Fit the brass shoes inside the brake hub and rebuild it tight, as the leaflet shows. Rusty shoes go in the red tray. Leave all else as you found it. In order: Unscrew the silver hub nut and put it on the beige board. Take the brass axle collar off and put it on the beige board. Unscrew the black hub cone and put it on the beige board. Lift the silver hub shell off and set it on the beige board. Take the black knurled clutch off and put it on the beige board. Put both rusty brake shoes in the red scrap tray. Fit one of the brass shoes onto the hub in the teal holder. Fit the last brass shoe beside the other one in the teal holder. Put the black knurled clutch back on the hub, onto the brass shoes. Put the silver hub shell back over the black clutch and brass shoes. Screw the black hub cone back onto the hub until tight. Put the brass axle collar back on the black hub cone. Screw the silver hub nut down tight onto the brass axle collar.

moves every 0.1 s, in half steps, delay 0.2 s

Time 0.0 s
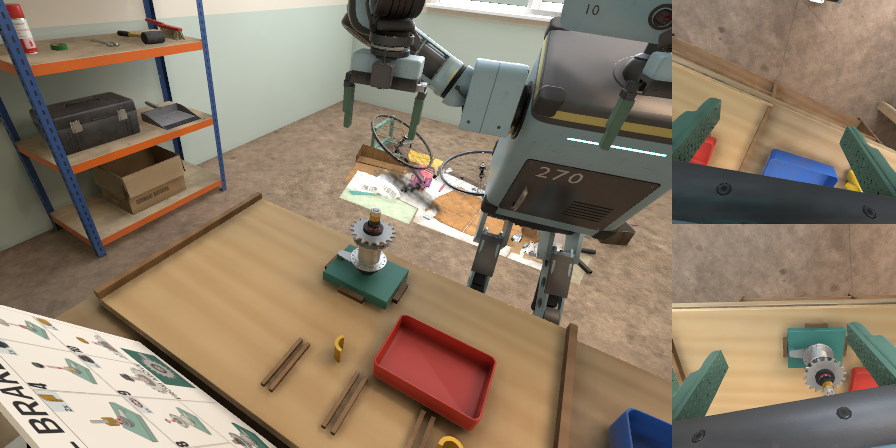C536 R525563409500600500594500467110e520525485 L620550373499600499594500467110e691517351

hold
B500499500
B502496498
B504492496
B505487495
B506483494
B508480492
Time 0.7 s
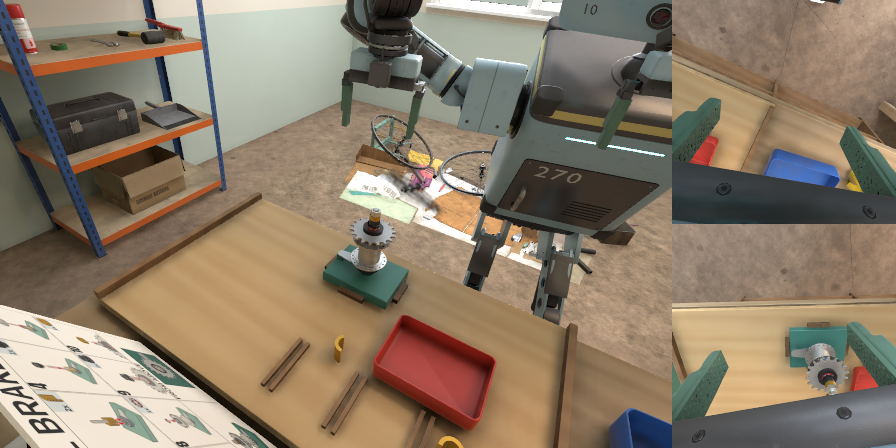C536 R522563410500600500594500466110e517525486 L617550373499600499594501466110e686517350

B510476490
B511473489
B512470488
B512468487
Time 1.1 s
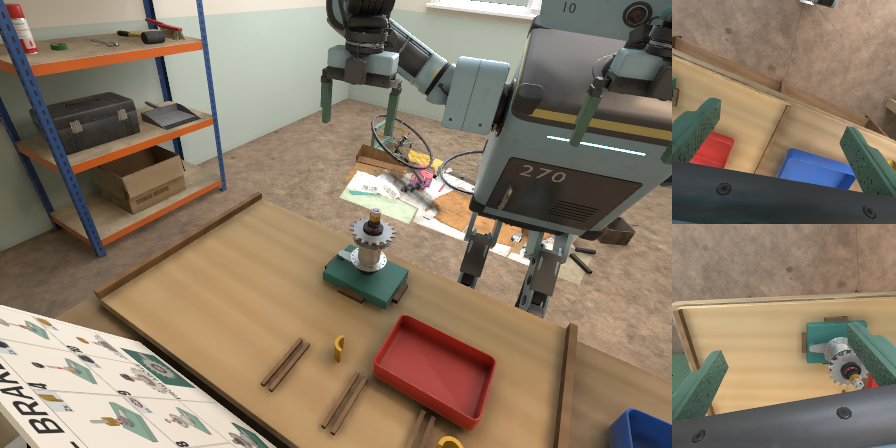C536 R511563413500600500593500464110e507525489 L605550374499600499593501464110e673517349

B513466487
B514464486
B515462485
B515462484
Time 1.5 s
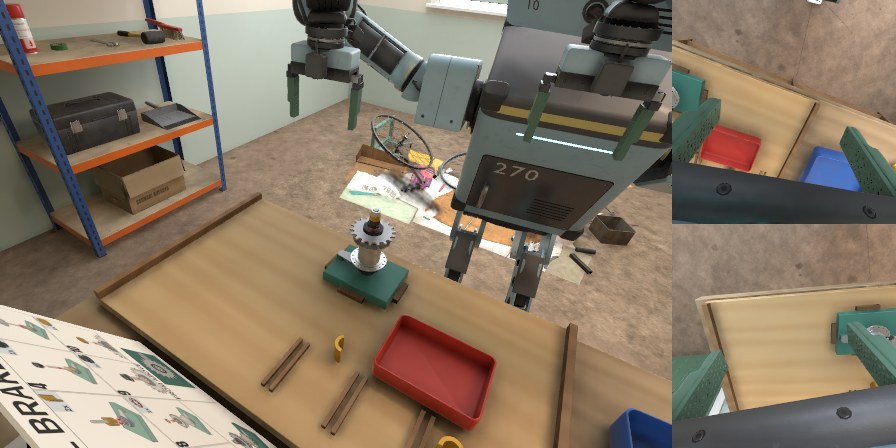C536 R494563419500600500592500460110e493525495 L586550376499600499592501460110e653517348

B515461485
B515461485
B515462485
B515464485
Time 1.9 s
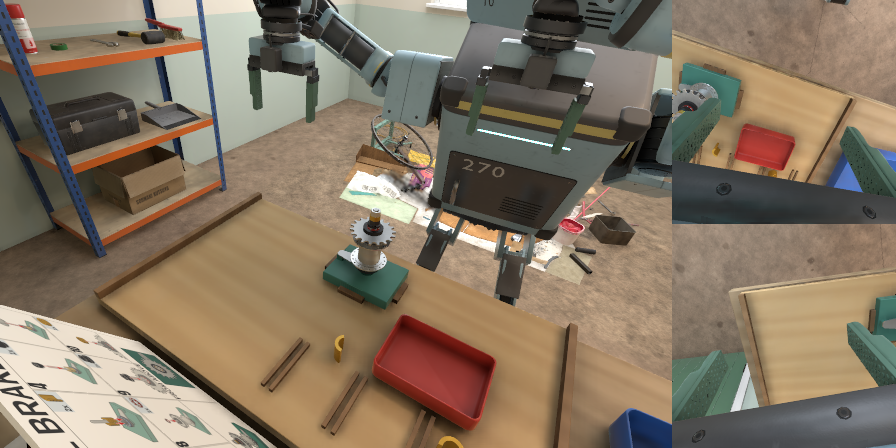C536 R474563426500600500590500456110e477525502 L565550379499600499590500456110e630517348

B514465486
B513466486
B512468487
B511471489
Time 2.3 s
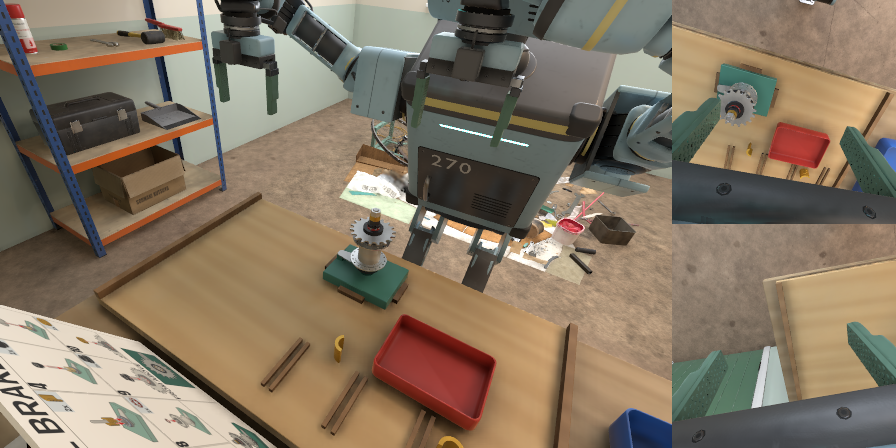C536 R456563433501600500588500452110e462525509 L544550382499600499588500452110e608517349

B510475490
B509478491
B508481492
B506485494
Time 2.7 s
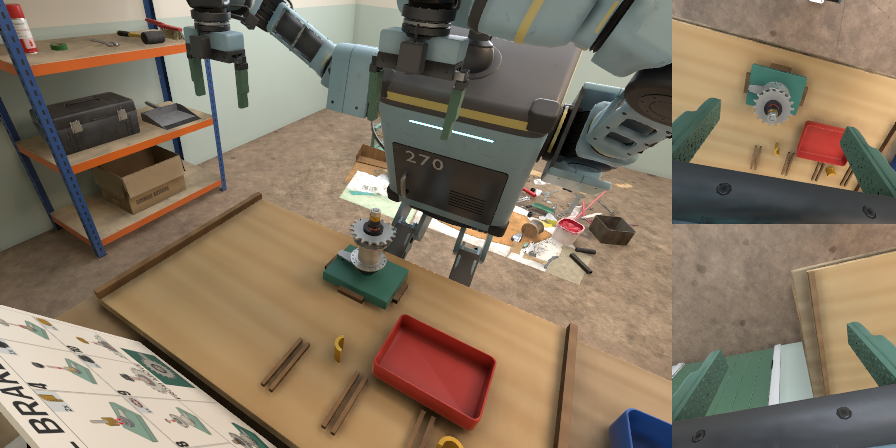C536 R442563440501600500586500449110e452525515 L529550386499600499586500449110e593517350

B504489496
B503493498
hold
hold
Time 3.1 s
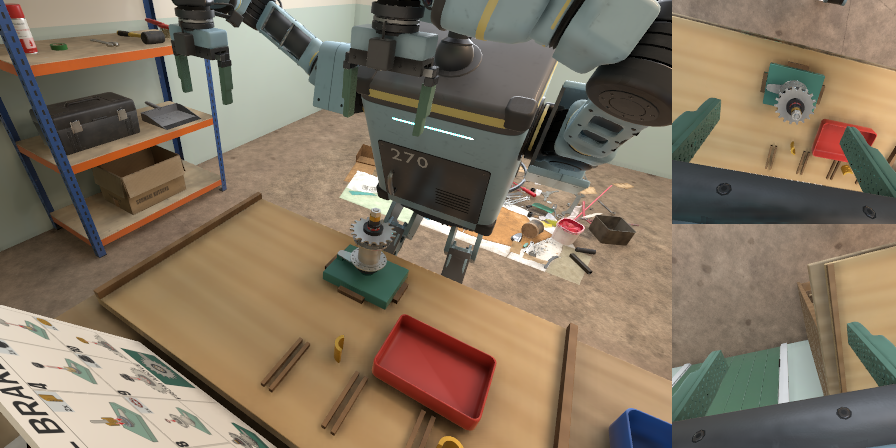C536 R436563444501600500585499448110e447525518 L521550388499600499585500448110e586517351

hold
hold
hold
hold
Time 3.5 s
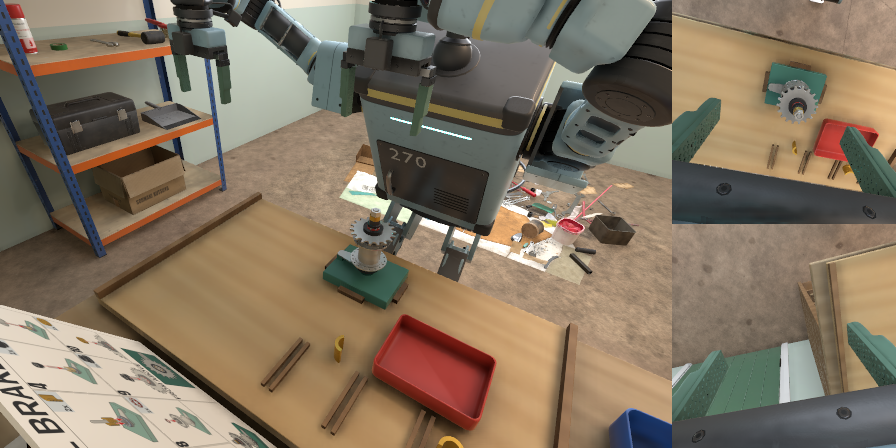C536 R436563443500600500585500448110e447525518 L521550388499600499585500448110e586517351

hold
hold
L502514488500512500460
L503530474500522500460
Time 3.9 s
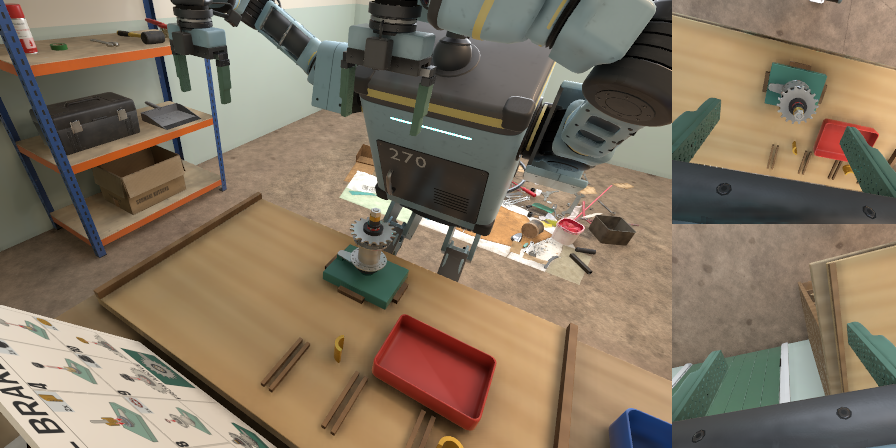C536 R436563443501600500585500448110e447525518 L521550388499600499585500448110e586517351

L502538463500530500460
L503538458501532498460
L504540459501534498460
L502542463500534500471e520520481
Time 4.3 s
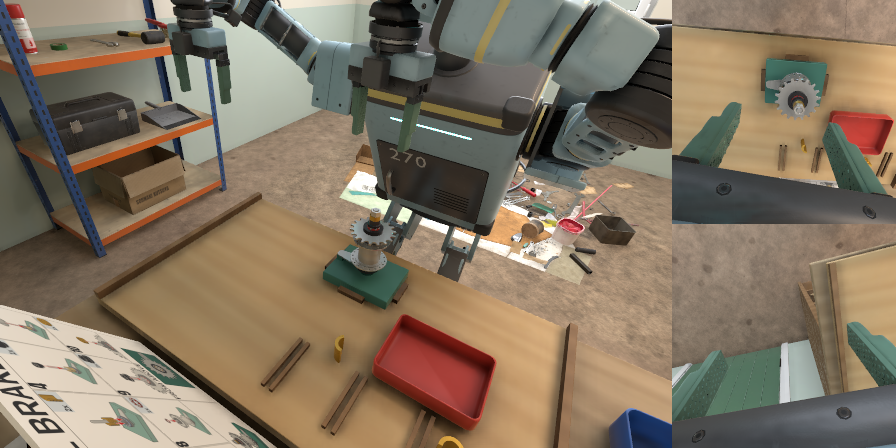C536 R435563443501600500585500448110e447525518 L521558380500600500573500431062e587524346

L502546467500534500500e522512485
L503548474500532500500e515518485
L503548486500524500500e509526484
L501542494500514500500e504524489
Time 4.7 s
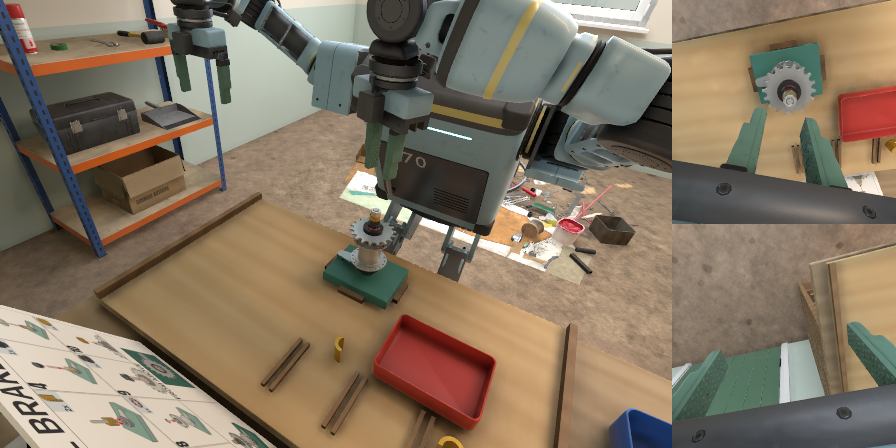C536 R436563443501600500585500448110e447525518 L522568373500600500553500415033e591529342

L500524500500508500500
L500508500
hold
hold
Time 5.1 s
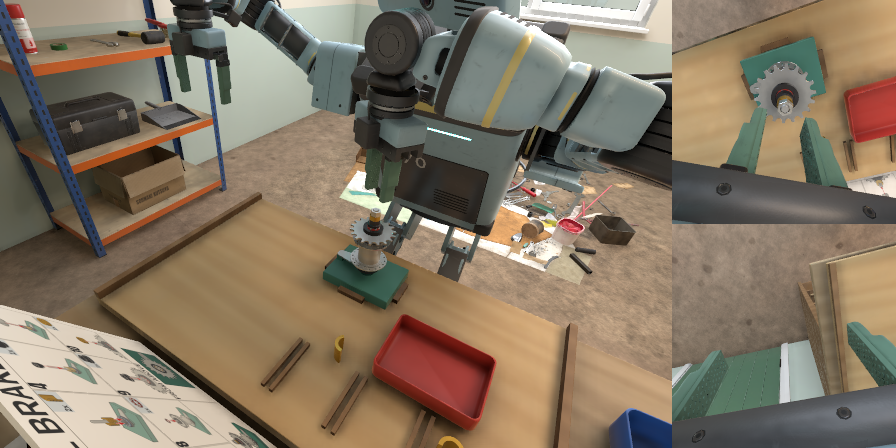C536 R435563443501600500585500448110e447525518 L522573373500600500547500412033e591532340

hold
R498502499
R496504495497498501500
R493506492494496503500
R489508487490494506500e499506506
R484510480486492508500e501506507
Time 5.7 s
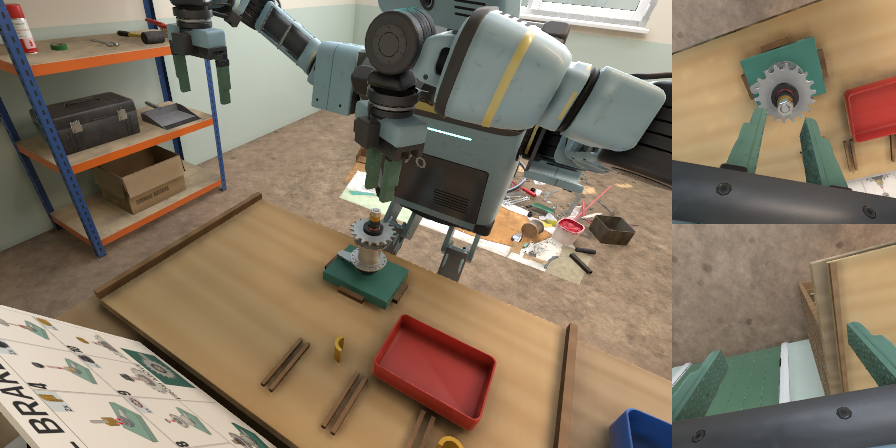C536 R435563443500600499586499449110e447526518 L522573373500600500547500412033e591532340

R480514475484490509500e500510509
R478516470482488513500e497518510
R475514466478486515500e495520509
R474514460477482517500e494522511
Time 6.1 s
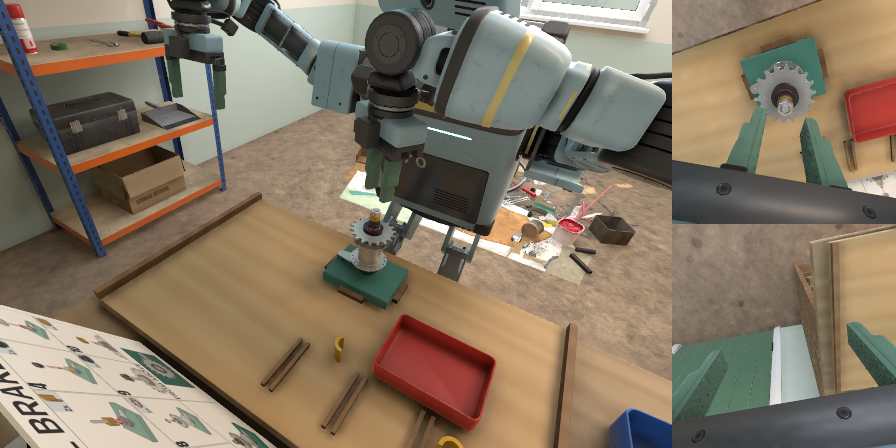C536 R431566438494599488589500455110e446528520 L522573373500600500547500412033e591532340

R473510453472478521500e494526511
R473508449471476523500e494528511
R475502445469474526500e494530511
R479498438467470530500e492532510
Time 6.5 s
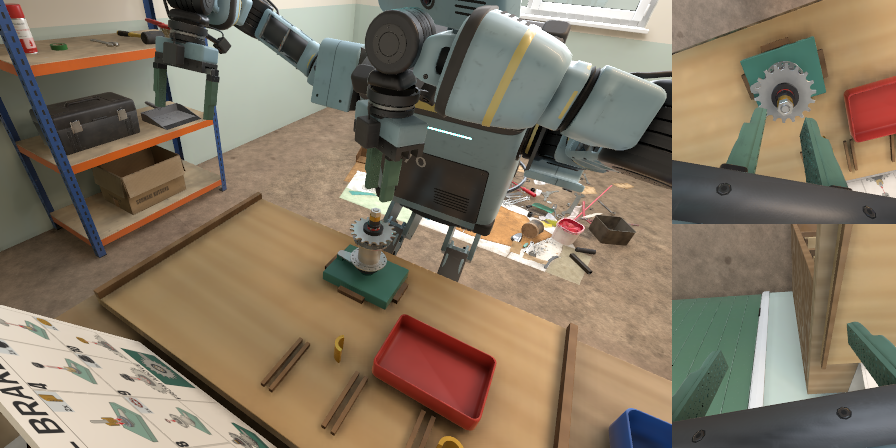C536 R426569429484594468594505467110e445533522 L522573373500600500547500412033e591532340

R486492435465466533500e491538509
R492486432464464537500e492538507
R503478429462462540500e491540504
R512468429460458544500e490542501
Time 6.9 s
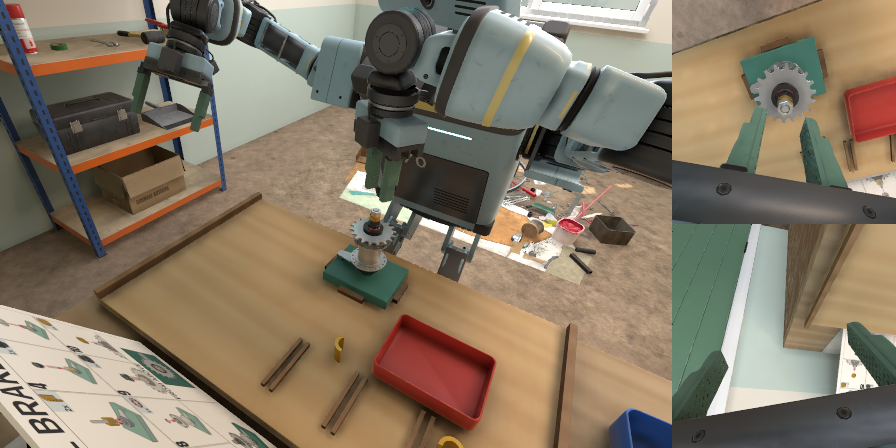C536 R422568416475578442597522487110e443540523 L522573373500600500547500412033e591532340

R516458429459458548500e488544498
R519452433458460555500e487546495
R518450439459462562500e487544491
R517446448463466567500e486542488
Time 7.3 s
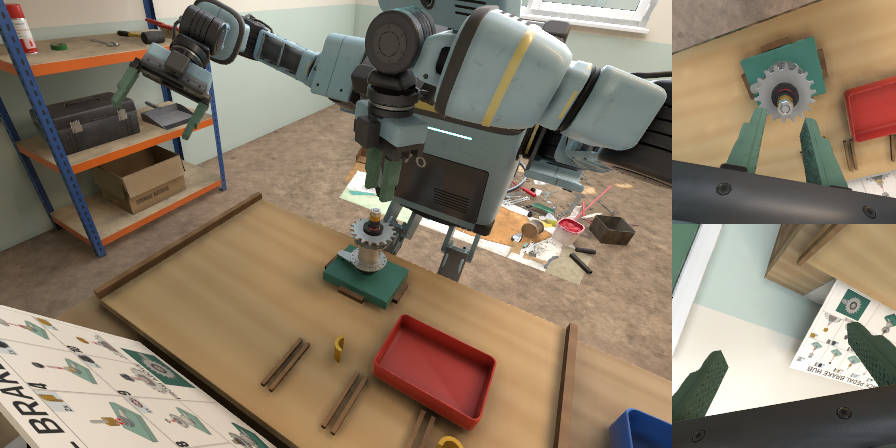C536 R424561401475548416585552504110e441550523 L522573373500600500547500412033e591532340

R520452456466470566500e484540480
R528458458468472567500
R543460460469472568500
R558468461473472570500e483530468 Le499500502
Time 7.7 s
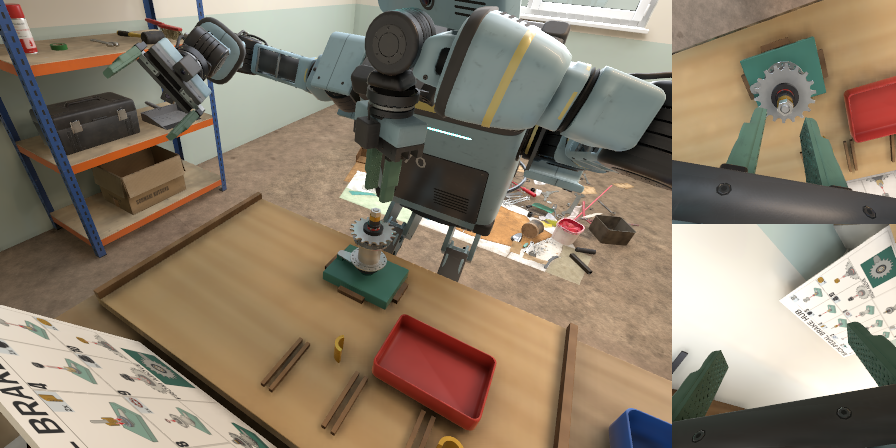C536 R429550390484512402549587503110e438559519 L522573373500600500547500412033e591532340

R572474465472470571500e483520465
R592478466470466579500
R601492471475466575500
R600504480476466572500
